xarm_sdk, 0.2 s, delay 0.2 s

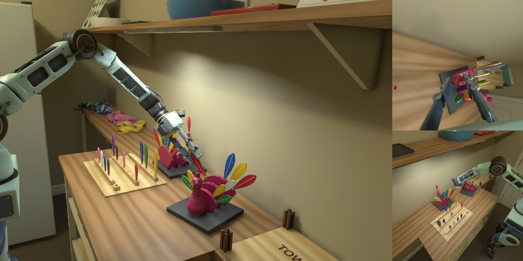R 683 71 1013, 40 -60 -69, 21 -67 71, 35. Base. Camera 138 -910 1436, 47 84 -27, 87 -48 3
arm.set_servo_cartesian([683.1, 70.8, 1013.0, 134.2, -8.3, 25.4])
arm.set_gripper_position(218)
base.move(0.0, 0.0, 0.0)

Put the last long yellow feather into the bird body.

arm.set_servo_cartesian([682.8, 73.8, 1016.1, 134.3, -8.3, 25.4])
arm.set_gripper_position(268)
